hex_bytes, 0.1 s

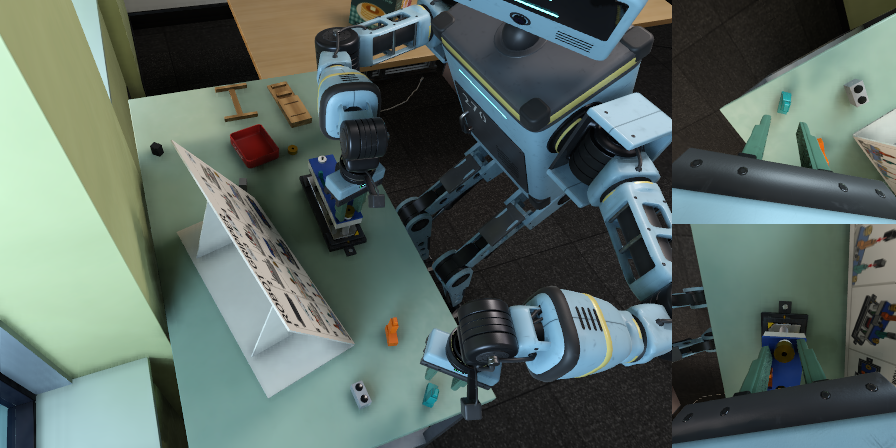R 97 770 588, -1 100 1, -80 0 -60, 35. L 256 782 245, -1 100 0, -94 -1 34, 36. Base. Camera 874, 7 81 58, 100 -9 0

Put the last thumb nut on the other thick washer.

7FF7FE7C1800800800ADA800800800800800800AC7800800800
